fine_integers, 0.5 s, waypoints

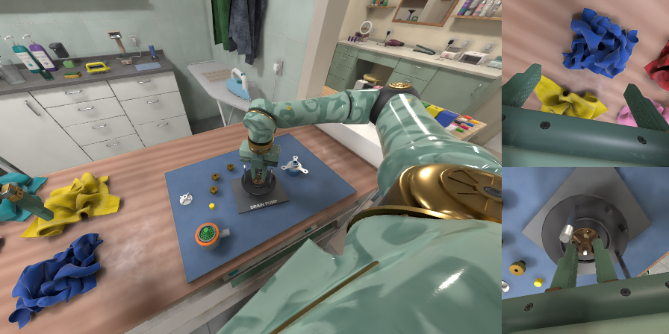R 397 -305 99, 0 0 -100, -80 -60 0, 22. L 525 222 206, 0 0 -100, 0 100 0, 110. Base. Head -40 46. Camera 131 -51 516, 54 -44 -72, -64 -77 0
39685,-30536,9950,28087,-14037,58,2163,52480,22220,20642,17,-31412,3,11000,0,0,0,-6914,8002

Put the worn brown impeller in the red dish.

39685,-30536,10350,28086,-13903,69,0,52445,22209,20575,17,-31416,2,11000,30,-8,6,-6883,7997
